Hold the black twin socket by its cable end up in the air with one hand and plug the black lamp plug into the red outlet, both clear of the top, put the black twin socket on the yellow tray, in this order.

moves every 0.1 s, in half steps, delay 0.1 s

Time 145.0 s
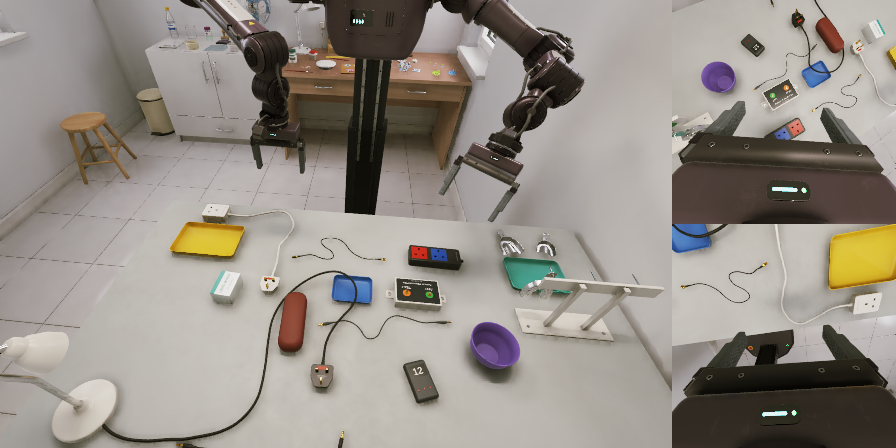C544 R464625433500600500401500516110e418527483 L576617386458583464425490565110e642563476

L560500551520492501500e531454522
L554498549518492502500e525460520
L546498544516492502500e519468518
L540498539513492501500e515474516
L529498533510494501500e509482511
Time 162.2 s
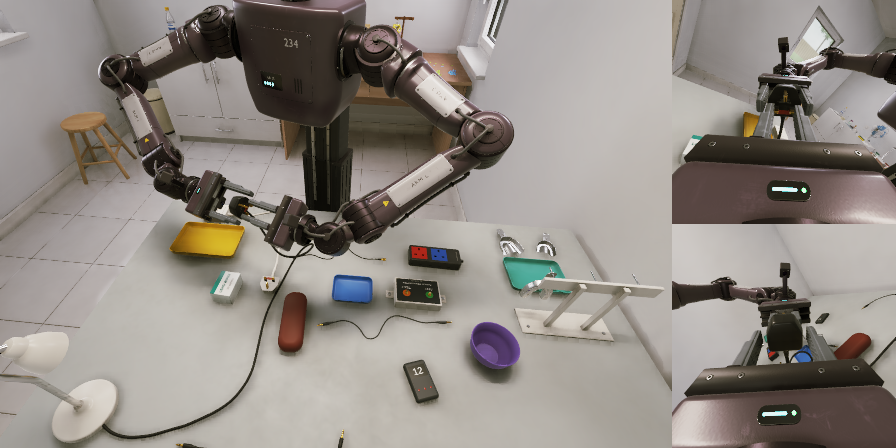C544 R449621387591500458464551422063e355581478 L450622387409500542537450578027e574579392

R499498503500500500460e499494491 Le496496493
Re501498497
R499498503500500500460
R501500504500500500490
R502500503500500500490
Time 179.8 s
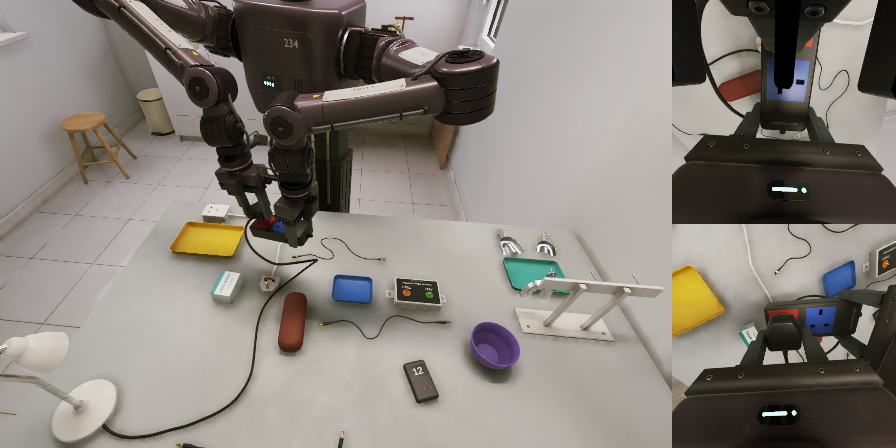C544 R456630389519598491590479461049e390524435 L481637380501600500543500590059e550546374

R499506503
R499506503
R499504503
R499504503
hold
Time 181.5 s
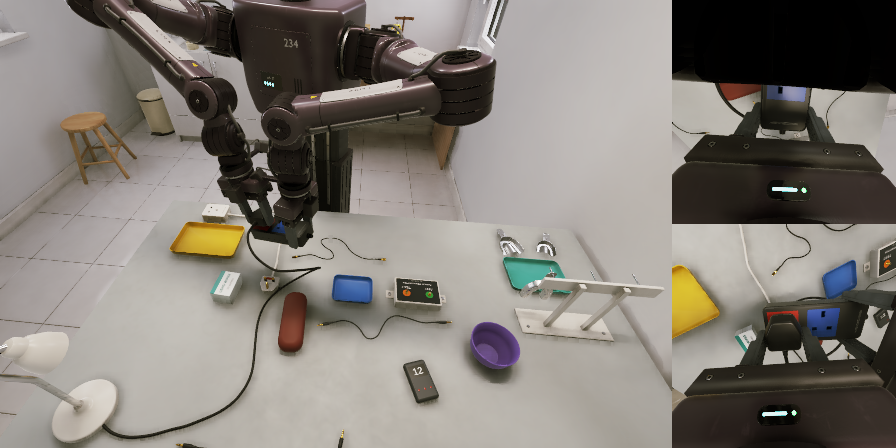C544 R456634389521597491589477461049e389527433 L481637380503600499542500591059e549547374

R499498503500500500500
hold
hold
hold
R499500503498500501527
hold
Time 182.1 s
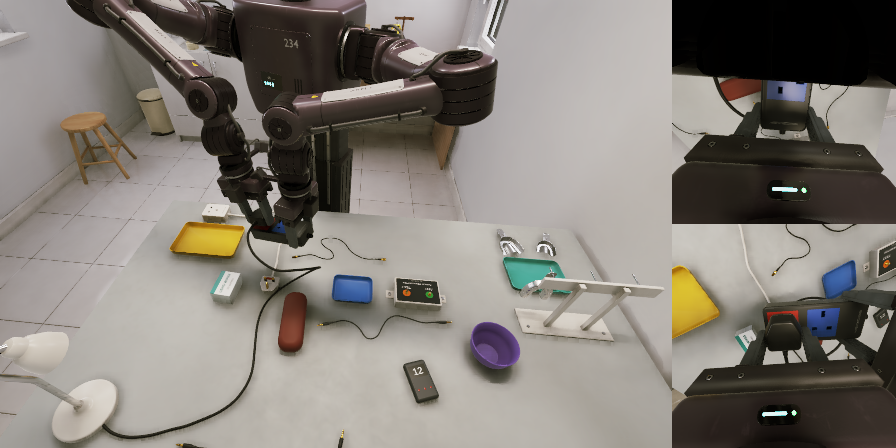C544 R456634389521597491589477461049e389527433 L481637380502600499542500591059e549547374

hold
hold
hold
R499500503
hold
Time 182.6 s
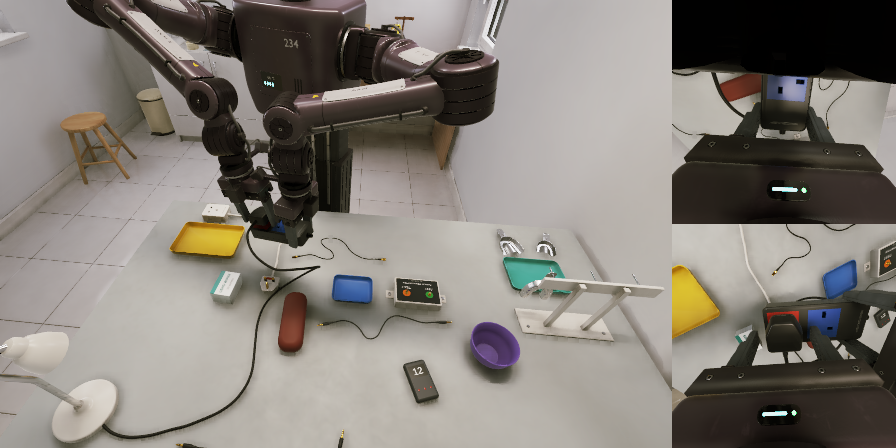C544 R456634389521597491589477461076e389527433 L481637380501600500543500590059e549547374

hold
R499498503499500498524
R497492507495500489500 L499500503502500506500
R493486512489502476500 L499502503506500513500e529502512
R490480514485502469500 L498504504508500516500
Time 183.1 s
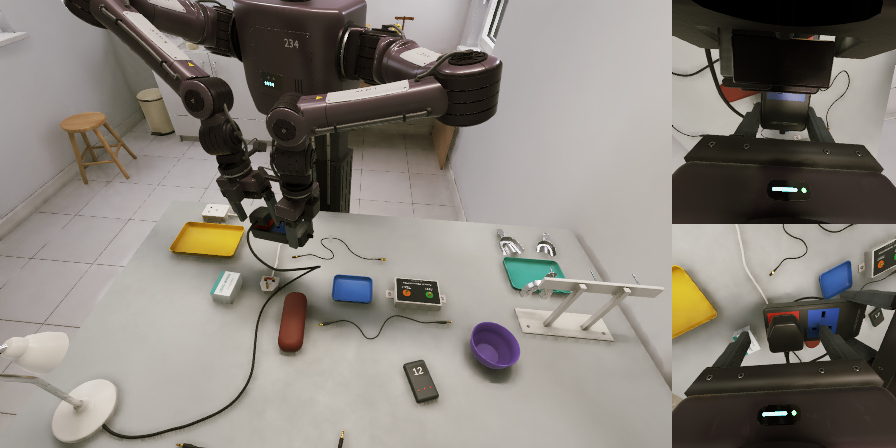C544 R456633389527596488588471461100e387528435 L481637380499600501543500590059e551547375

R491478515485502469500 L496504505507500517500
R494482513486502468500 L497504507507500517500
R496486508486502468500 L499504503507500517500
R496488505486502468500 L499506503508500516500
R498492504486500468500e456540546 L499506503507500514500
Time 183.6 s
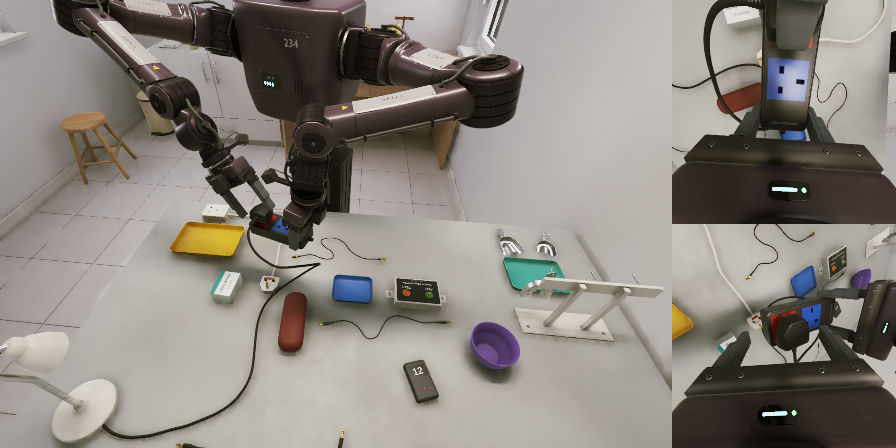C544 R454629392553581475574442466100e367535449 L481639380484598508543500590059e562550379

R497496507486500468500 L497504502505500516500
R498496504486500468500 L498504504507500517500
R498496504486500468500 L498504504508500516500
R498496504485500469500e472566545 L498502504508500516500
R498498504486500471500 L498504504505500516500
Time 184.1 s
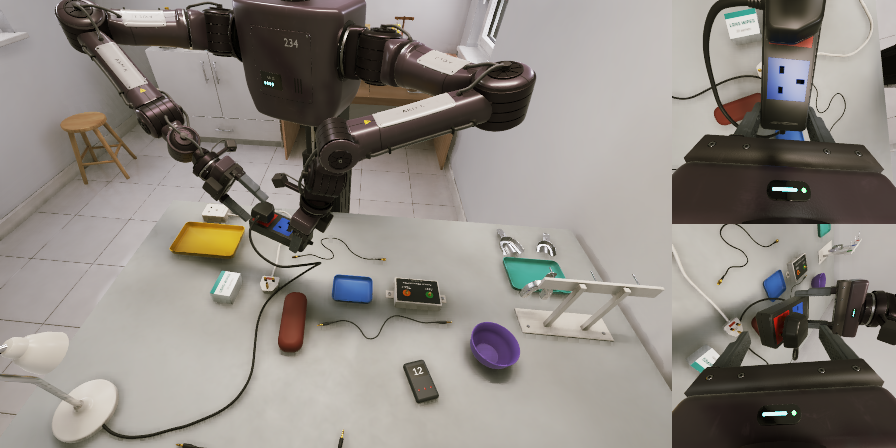C544 R454628392574558466553419475100e356547462 L480641380470594515543500590059e570553384

R495498503486500468500 L497504502505500516500
R496496505486500468500 L497504502508500516500
R496498505486500471500 L498504504508500516500
R498498504490500481500 L499502503505498511500
hold
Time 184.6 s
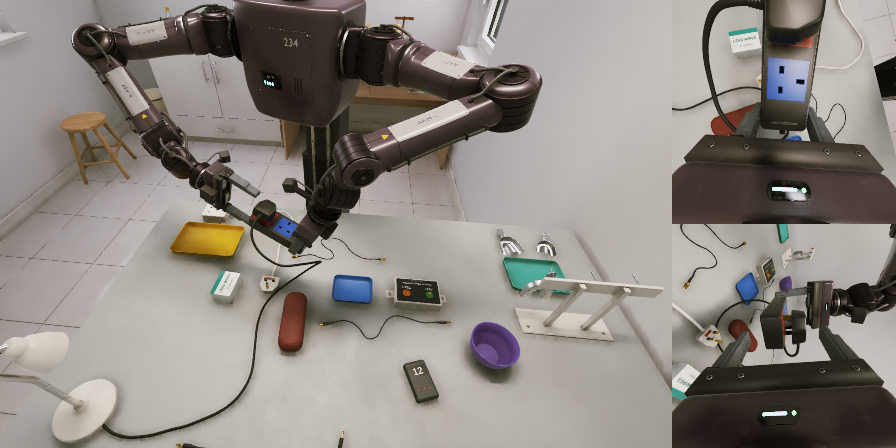C544 R453627393586530460528405487100e352563471 L479643381457588521543500590059e576556389

R501498502499500498500
hold
hold
R514502496
R531508489499500498460
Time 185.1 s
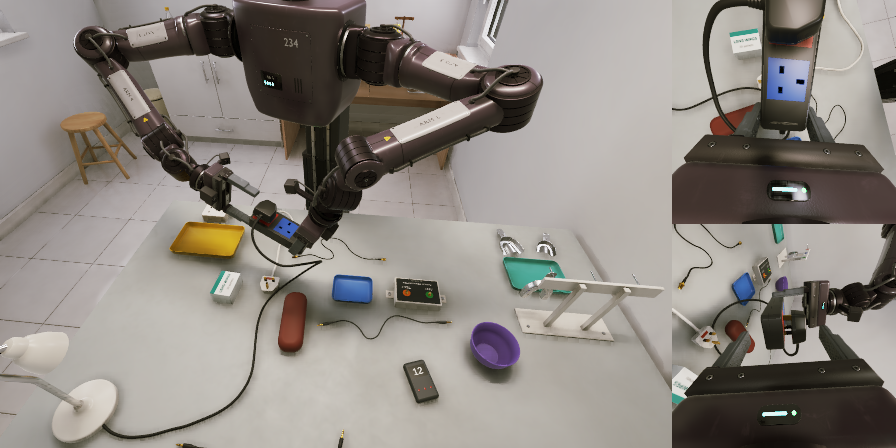C544 R454628392586530459527404488100e353564470 L479643381457588521542500591059e576556389

R539512486501500497460
R536512486501500497460
R525512491500500500460
R517510496500500500460
R506506498500500500460
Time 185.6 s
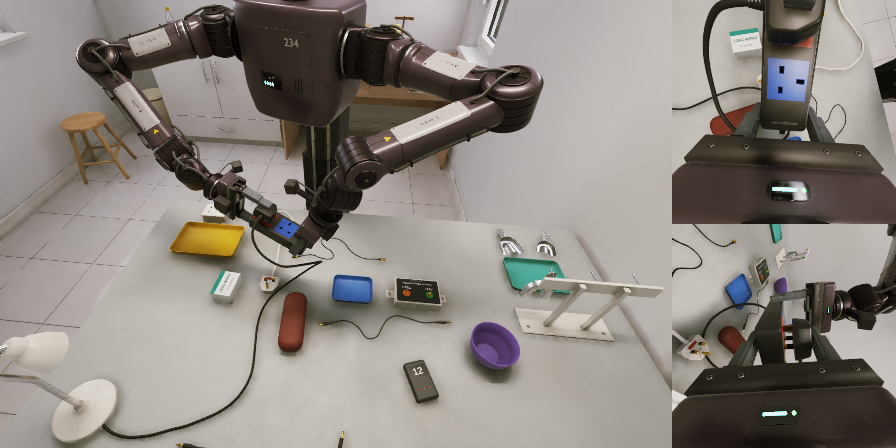C544 R462631388587528460525404487060e356569463 L480643380457588521542499591059e576556389

R504502502500500500460
R506498501500502500460 L494494506498502501500
R506498501500502500460
R506498501500500500460
hold
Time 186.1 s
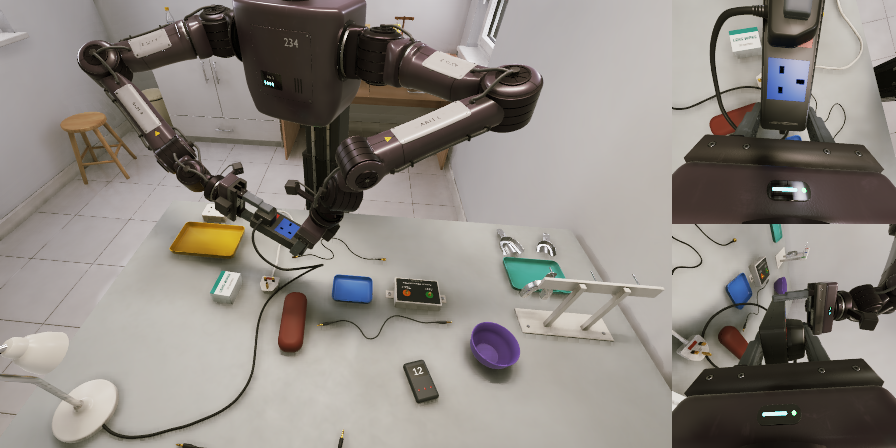C544 R462631389587528460525404488051e356569463 L480643380457588521542499591059e577556389

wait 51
R506498501501502502524
hold
R504500499502500499500
R504500499
hold
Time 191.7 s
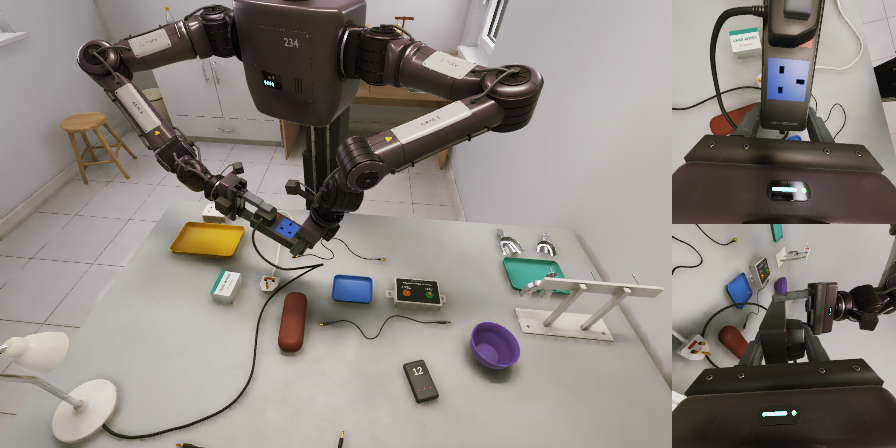C544 R462632389587528460525404488051e357569463 L480643380457588521542499591059e576556389

hold
hold
hold
hold
hold
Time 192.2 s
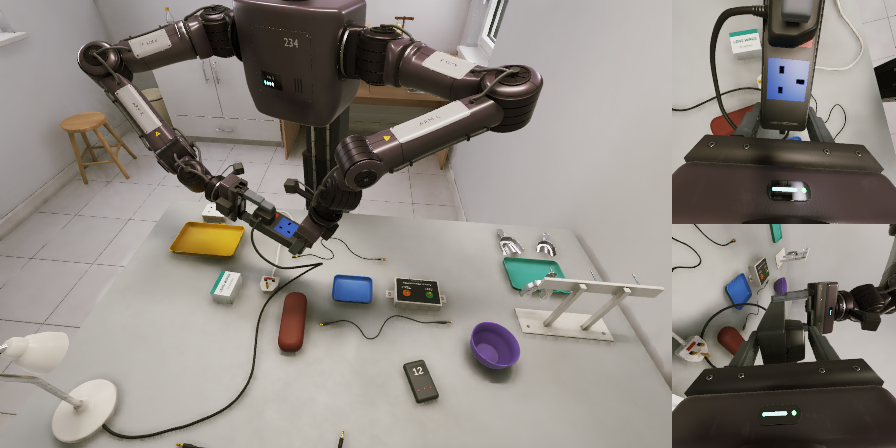C544 R462631388587528460525404488075e357569462 L479643381457588521543500590059e576556389

R496498505
R474488515e489482517
R448478527
R433472532499500503500 L496496508
R429472535501500504500 L489496512500498500500
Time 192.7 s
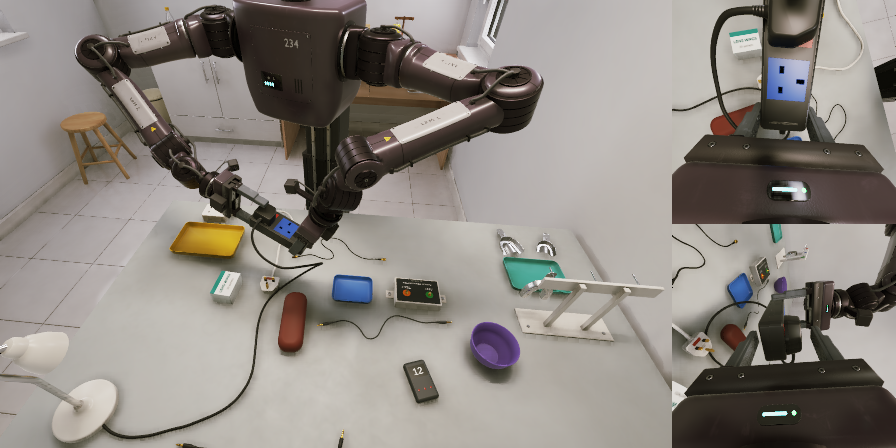C544 R455629392587528459526404487075e353564471 L480643380457588521543500590059e576557389

R423476536504500509500e479476581 L480496520499496498500
R416478536506500513500 L470494527498496497500e476492478
R410478538509498518500 L459492536499496496500
R407478537512498521500e496478582 L451490542499494496500
R404480537513498523500 L450492547499494496500
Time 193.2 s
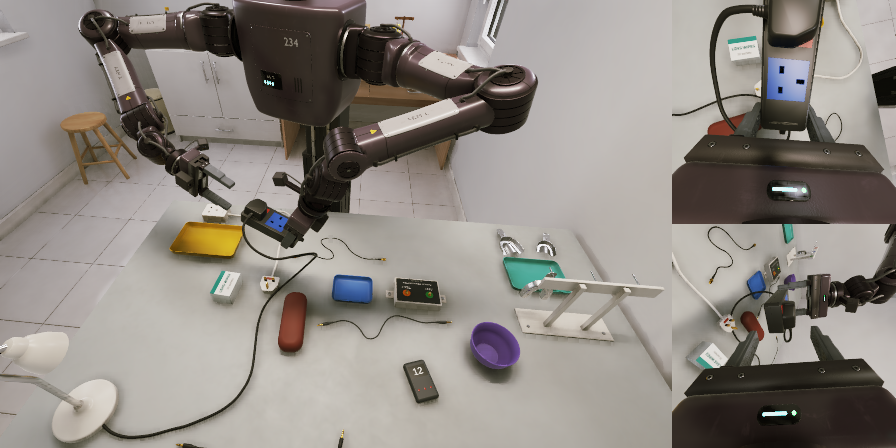C544 R432622401583541461537409482075e349556495 L472642387459589518539499592059e569556383

R403480538511498524500 L449490546499494496500
R404478539511500524500 L445496543498492494500
R404478539511500524500 L439502545498492494500
R404478537511498524500 L432508545500490493500e391496462
R404478537511498524500 L423514543499490491500e373498464
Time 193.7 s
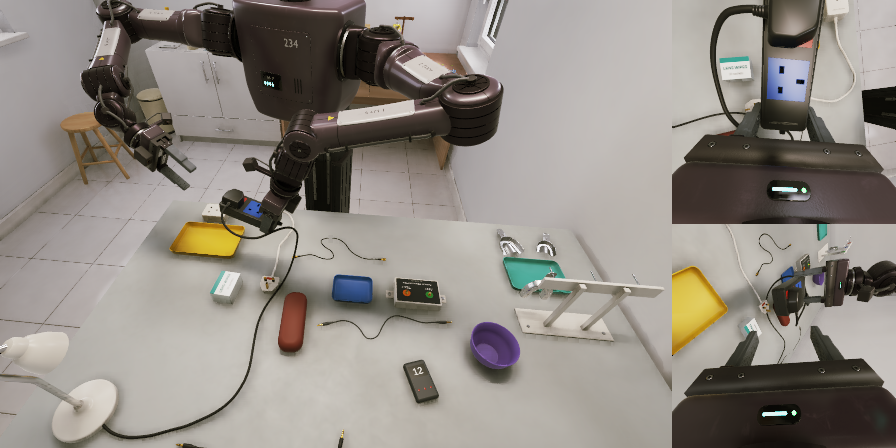C544 R406617411571561466555421474075e351554512 L456642400464592514532498595059e546556373

R410480535512500521500 L419520541497490492500
R418482532512500521500 L419526544497488492500
R438484526509498518500 L418528542496488493500
R456488520506498513500 L421534540496490493500
R474492512 L425538540496490493500e383522526
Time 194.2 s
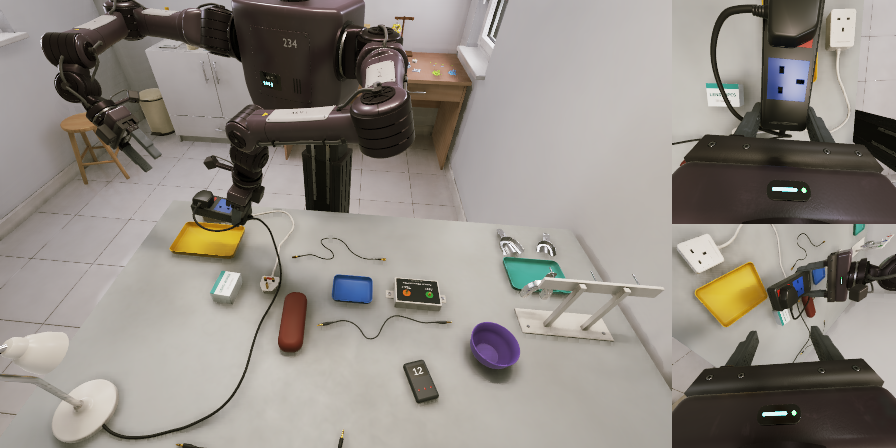C544 R385612419560575472567434468075e352554515 L435648410471595508522498598059e517560370

R490496507502500503500 L430542536496490493500
R499496503502500503500 L440548530497492495500
R503496501 L455552522498494497500
L473554513500496500500
L488554508500498500500
